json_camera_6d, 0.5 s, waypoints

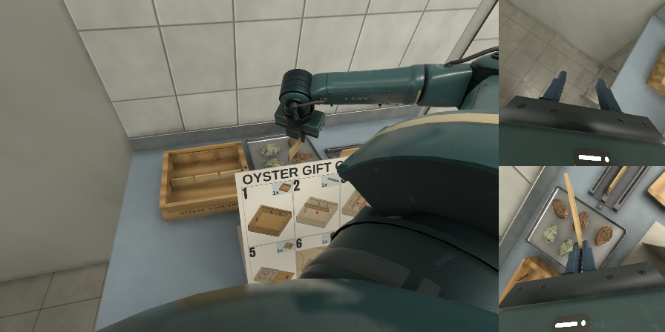R 145 -81 648, 25 33 91, 85 37 -37, 4. L -466 183 346, -31 22 93, 84 -39 37, 56. Base. Head -42 46. Camera 581, 0 -70 -72
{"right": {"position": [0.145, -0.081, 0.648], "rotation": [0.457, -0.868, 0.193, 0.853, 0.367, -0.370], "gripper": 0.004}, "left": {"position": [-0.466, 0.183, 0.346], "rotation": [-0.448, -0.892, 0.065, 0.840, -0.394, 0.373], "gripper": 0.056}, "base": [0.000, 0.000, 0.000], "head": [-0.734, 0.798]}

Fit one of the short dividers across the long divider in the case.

{"right": {"position": [-0.032, -0.049, 0.633], "rotation": [-0.018, -0.960, 0.279, 1.000, -0.017, 0.005], "gripper": 0.000}, "left": {"position": [-0.466, 0.184, 0.346], "rotation": [-0.448, -0.892, 0.065, 0.840, -0.395, 0.373], "gripper": 0.056}, "base": [0.000, 0.000, 0.000], "head": [-0.734, 0.798]}
